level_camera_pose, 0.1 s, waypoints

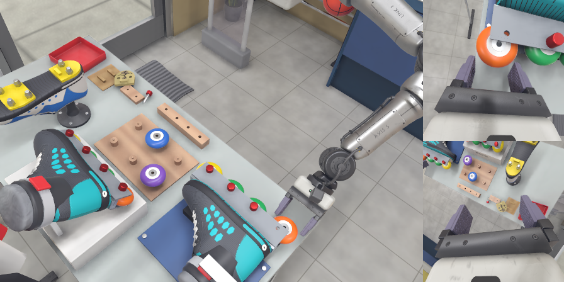R -255 474 943, -6 72 -69, -98 7 16, 94. L 244 808 389, -53 64 -55, -72 0 70, 65. Camera 865, 4 79 61, 100 -6 0
R436618486494572431402507516094 L561702347447564445428500570065

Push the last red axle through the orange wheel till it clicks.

L563702349447564445428500570050
